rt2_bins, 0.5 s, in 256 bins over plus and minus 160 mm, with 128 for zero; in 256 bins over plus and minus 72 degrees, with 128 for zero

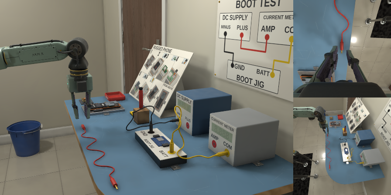R 554 288 61, 0 6 -100, -100 -3 0, 26. Base. Camera 416 -742 408, 35 90 -27, 93 -37 -1

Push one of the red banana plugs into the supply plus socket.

0 129 124 122 129 128 128 215 128 128 128
